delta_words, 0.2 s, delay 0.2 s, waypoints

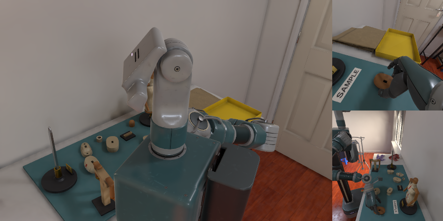R 150 833 1143, -29 89 34, 77 1 64, 46, tips 15 5 125, 15 89 126, 6 43 74, -10 40 66, -21 39 59. Base. Camera 891, 3 54 84, 100 -5 0

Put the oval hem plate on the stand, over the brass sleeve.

R down 21 near 1 close 3t500500500i500499500m500501500r500500500l501500500 B500500500
